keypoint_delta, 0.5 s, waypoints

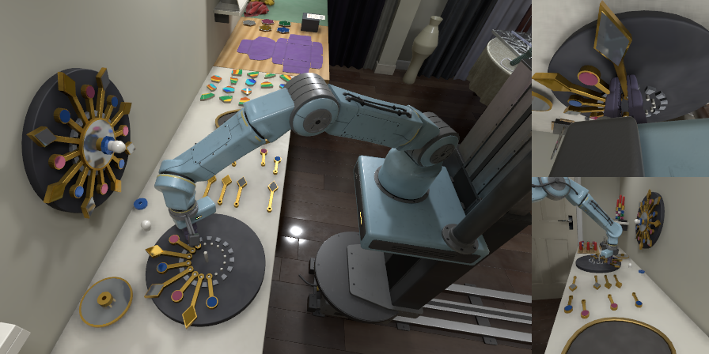R -165 678 411, 2 99 -12, 79 6 61, 9. Base. Camera 1514, 4 73 68, 100 -6 0

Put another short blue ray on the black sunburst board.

R500502500489499491512500509 B500500500
